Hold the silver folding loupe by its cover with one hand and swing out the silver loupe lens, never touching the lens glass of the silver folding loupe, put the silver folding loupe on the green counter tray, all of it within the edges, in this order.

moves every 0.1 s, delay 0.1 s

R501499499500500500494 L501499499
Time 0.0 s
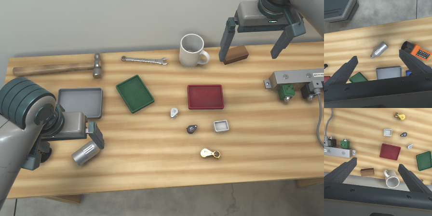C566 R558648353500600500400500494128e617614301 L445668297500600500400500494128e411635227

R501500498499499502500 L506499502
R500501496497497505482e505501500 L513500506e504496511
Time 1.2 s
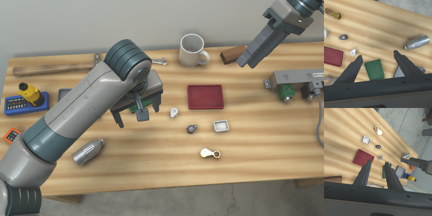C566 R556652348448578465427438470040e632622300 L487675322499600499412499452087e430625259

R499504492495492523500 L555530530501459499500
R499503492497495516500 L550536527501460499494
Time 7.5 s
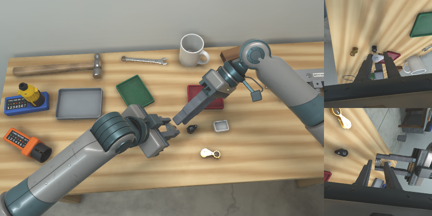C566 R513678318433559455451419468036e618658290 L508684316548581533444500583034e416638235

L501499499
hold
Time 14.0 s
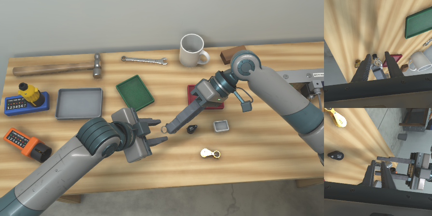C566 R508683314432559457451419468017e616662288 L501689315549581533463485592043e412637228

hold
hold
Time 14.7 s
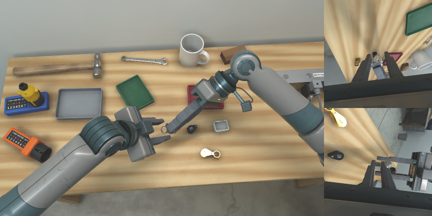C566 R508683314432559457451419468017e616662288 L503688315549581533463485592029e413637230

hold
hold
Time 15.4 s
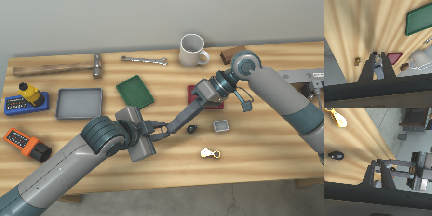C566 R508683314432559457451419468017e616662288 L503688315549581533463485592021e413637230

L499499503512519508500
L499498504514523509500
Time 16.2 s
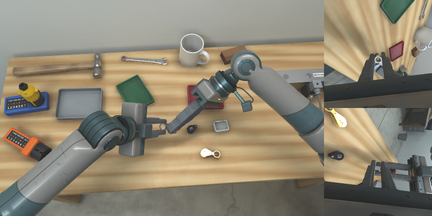C566 R508683314432559457451419468017e616662288 L502687318549581533512457589021e414636231

L502497504516526511500
L502496504515526510500
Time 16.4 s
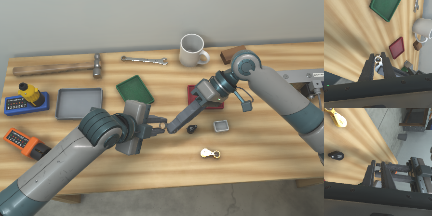C566 R508683314432559457451419468017e616662288 L502687319549581533528450582021e414636232

L503496504515525510500
L503496504515525510500
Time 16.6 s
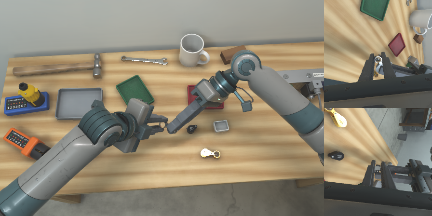C566 R508683314432559456451419468017e616662288 L502686320549581533542445572021e414636233

R501499499 L504496503516525510500e502496506
L504496503516526510500e502496506
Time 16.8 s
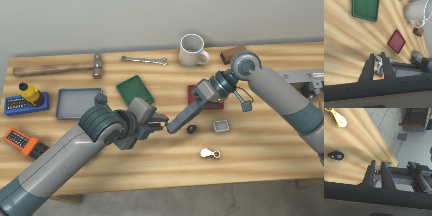C566 R508683314432559456451419468017e616662288 L502686321549581533555442561021e415636234

L505495503516526511500
L505495503515526511500
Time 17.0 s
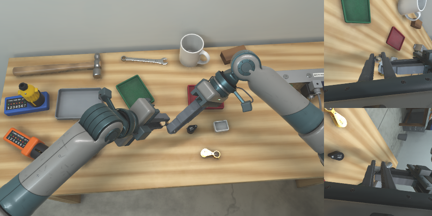C566 R508684314432559456451419468017e616662288 L502685322549581533566441546021e415635234

L505496502515525511500
L505496502515524510500
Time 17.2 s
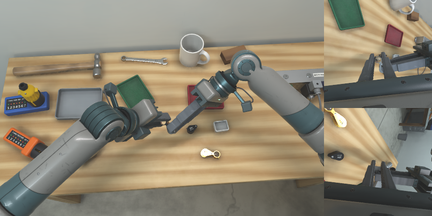C566 R508683314432559457451419468017e616662288 L503685322549581533576442530021e415635235

L504496501513521508500
L504497500510517506500
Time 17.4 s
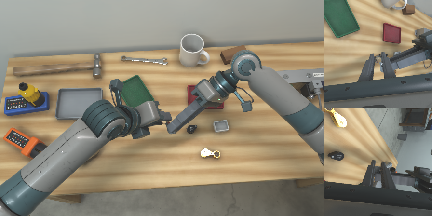C566 R508684314432559456451419468017e616662288 L504684323549581533582445514021e416635236

L503497500506510504500
hold
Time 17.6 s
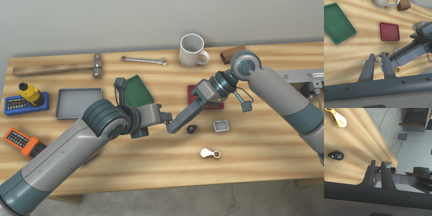C566 R508683314432559457451419468017e616662288 L504684323549581533585448502022e416635236

hold
R500499498500499500500
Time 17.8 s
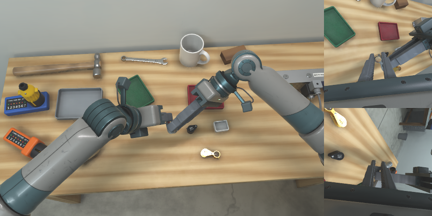C566 R508683314431559457451419468017e616662288 L504684323549581533586449497021e416635237

hold
hold
R500499498500499500517
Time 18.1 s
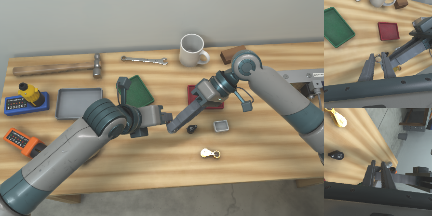C566 R508683314431559457451419468017e616662288 L504684323549581533586449497021e416635237

hold
hold
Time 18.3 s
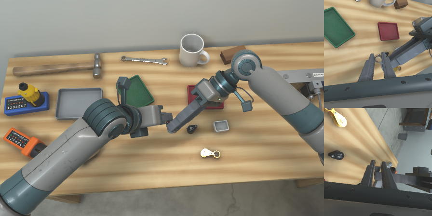C566 R508683314432559457451419468034e616662288 L504683323549581533586449497021e416635237

hold
hold
hold
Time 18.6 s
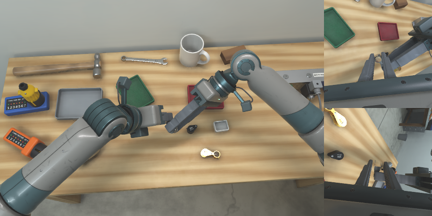C566 R508683314432559456451419468034e616662288 L504683323549581533586449497021e416635237

R504497500
R508493503
R517487509500500500507
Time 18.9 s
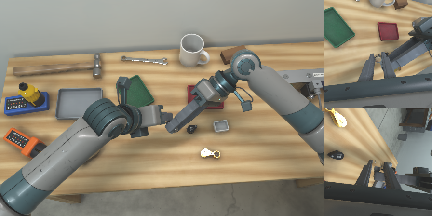C566 R508683314432559456451419468034e616662288 L504683323549581533586449497021e416635237

R528479516 L501499499
R538474522500500500508 L499499501
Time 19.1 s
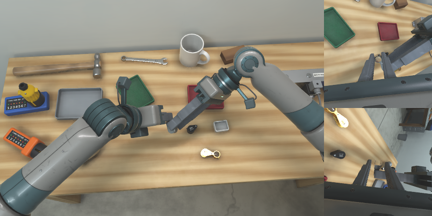C566 R511681316432559456451419468041e617661288 L504684323549581533586449497021e416635237

R544471525e524479512 L495499506
R547471526500500500507e525477512 L488499515499500501500
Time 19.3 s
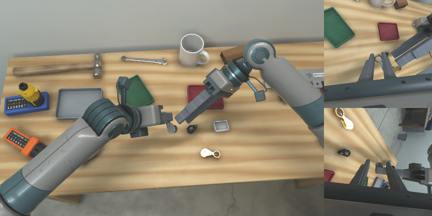C566 R517677320432559457451419468049e620659290 L504684323549581533586449497021e416635237

R550474527 L479499527497498502500
R549477526500500500508 L470501538493495506500
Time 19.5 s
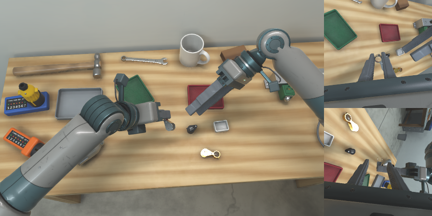C566 R525672324432559457451419468056e625655292 L502684326549581532586449497021e416635237

R547482524 L462503547488491510500
R539487519 L460506550483487514500
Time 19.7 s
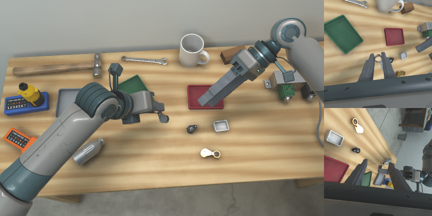C566 R533668329432559457451419468064e629652293 L497684333546584530588452502021e418634241

R529492514 L460509550479483519500
R518495507 L464512545478480522500
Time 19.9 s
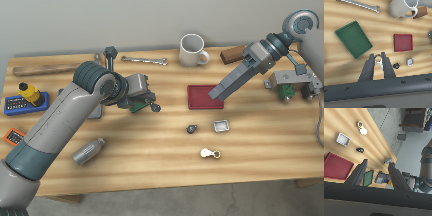C566 R540667332432559457451419468064e633650294 L490685342537590524590459512021e423633248

R509497503 L468514539478478524500e562479568
L473518532481480524500e562482558
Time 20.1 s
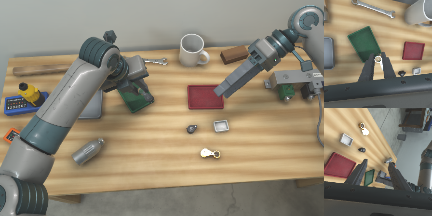C566 R542666334432559457451419468064e634649294 L484688350524596515592473527021e431630259

L478522525486483520500
L484523517491489515500
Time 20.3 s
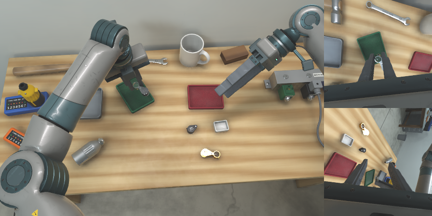C566 R543666334432559457451419468064e634648294 L480691355510599505591488540021e441627269

L490520509
L495514504
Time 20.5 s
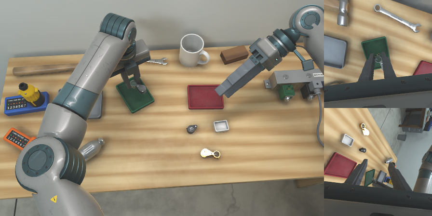C566 R543666334432559457451419468064e634648294 L477695358502600501589498546021e449626275

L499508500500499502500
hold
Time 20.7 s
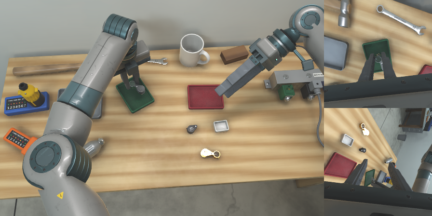C566 R543666334432559457451419468064e634648294 L476698359500600500588500547021e451627276

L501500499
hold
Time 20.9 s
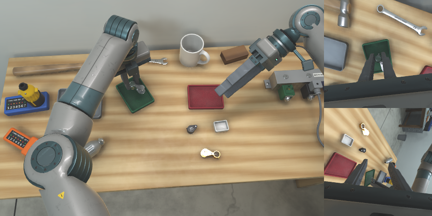C566 R543666334432559457451419468064e634648294 L476699359500600500588500547021e452627277

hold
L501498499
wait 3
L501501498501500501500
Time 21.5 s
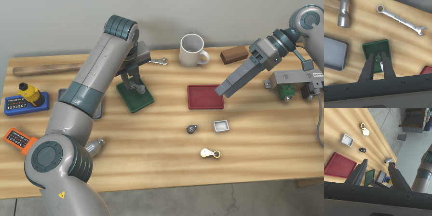C566 R543666334432559457451419468064e634648294 L476698359500600500588500547021e452627277

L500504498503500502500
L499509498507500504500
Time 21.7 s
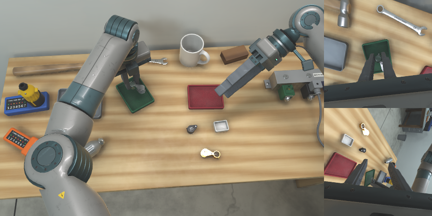C566 R543666334432559457451419468064e634648294 L476699359499600501588500547021e452627277

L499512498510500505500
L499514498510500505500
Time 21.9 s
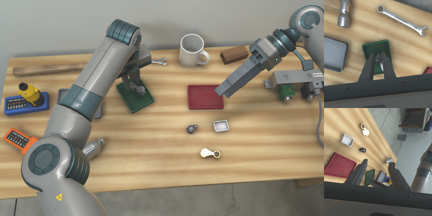C566 R543666334432559457451419468064e634648294 L476701359497600505588501547021e450628275

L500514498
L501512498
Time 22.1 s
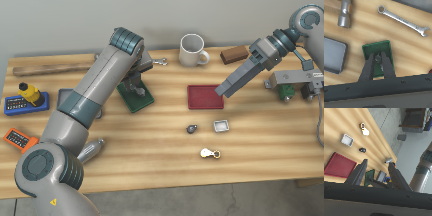C566 R543666334432559457451419468064e634648294 L476703359494599511588500547021e447630273

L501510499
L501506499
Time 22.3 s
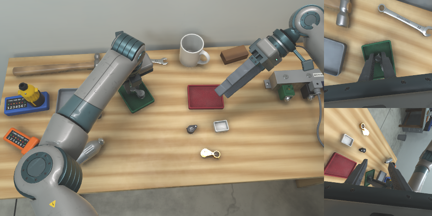C566 R543666334432559457451419468064e634648294 L476705358494599512588500547021e446631272

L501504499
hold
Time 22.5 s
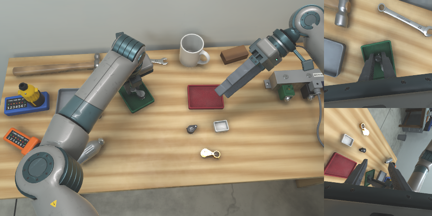C566 R543666334432559457451419468064e634648294 L476706358494599512588500547021e446632272

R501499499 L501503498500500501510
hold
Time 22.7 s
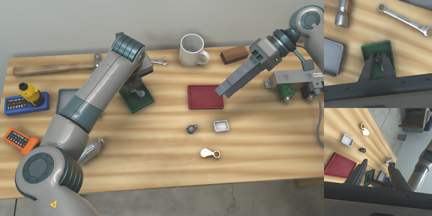C566 R543666334432559457451419468064e634648294 L476706358494599512588500547021e447632272

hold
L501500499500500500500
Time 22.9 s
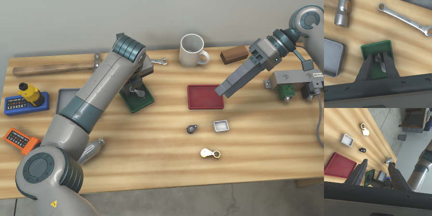C566 R543666334432559457451419468064e634648294 L476707358493599512588500547031e447632272

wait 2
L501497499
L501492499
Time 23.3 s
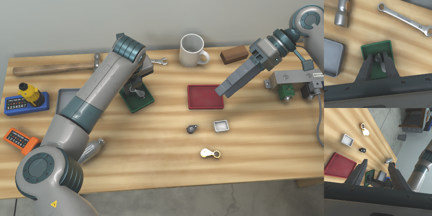C566 R543666334432559457451419468064e634648294 L476707358493599512588500547031e447632272

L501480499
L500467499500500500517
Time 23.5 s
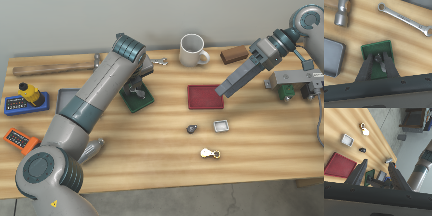C566 R543666334432559457451419468064e634648294 L476707358493599512588500547031e447632272

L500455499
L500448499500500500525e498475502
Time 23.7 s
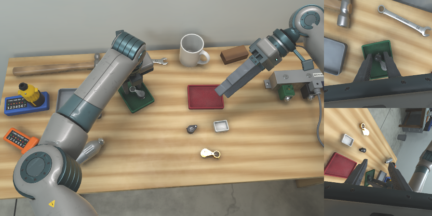C566 R543666334432559457451419468064e634648294 L476702358493599512588500547049e446630272

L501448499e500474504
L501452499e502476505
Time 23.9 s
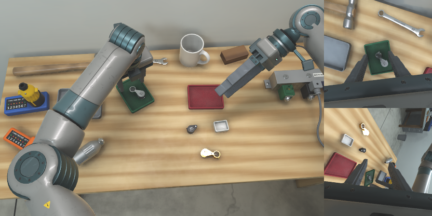C566 R543666334432559457451419468064e634648294 L476694358493599512588500547074e445626272

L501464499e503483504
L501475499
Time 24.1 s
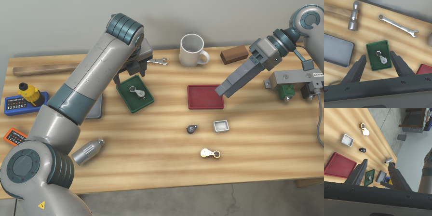C566 R543666334432559457451419468064e634648294 L476686358493599512588500547074e444622272

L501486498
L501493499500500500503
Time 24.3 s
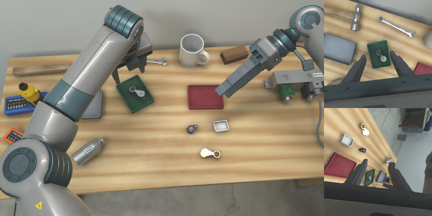C566 R543666334432559457451419468064e634648294 L476681358493599512588500547074e444619273

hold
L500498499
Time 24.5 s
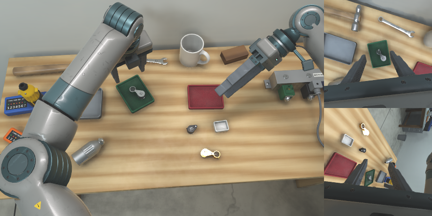C566 R543666334432559457451419468064e634648294 L476680358493599512588500547077e444619273

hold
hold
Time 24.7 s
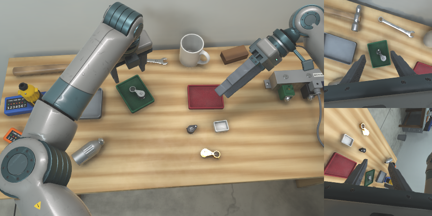C566 R543666334432559457451419468064e634648294 L476680358494599512588500547077e444619273

hold
hold
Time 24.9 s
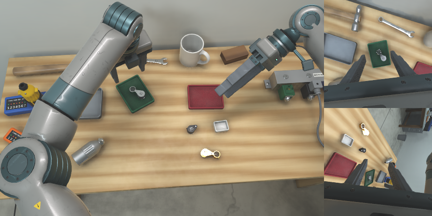C566 R543666334432559457451419468064e634648294 L475680358494599512588500547077e444619273

hold
hold
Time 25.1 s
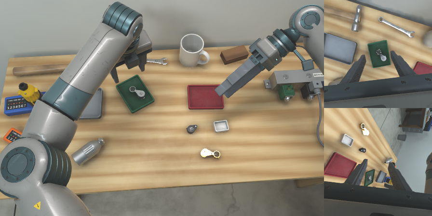C566 R543666334432559457451419468064e634648294 L475680358494599512588500547077e444619273

hold
hold
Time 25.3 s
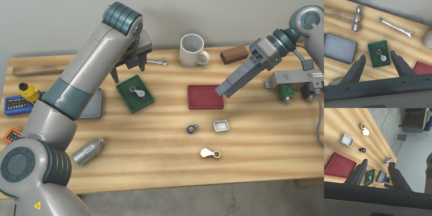C566 R543666334432559457451419468064e634648294 L475680358493599512588500547077e444619273

done
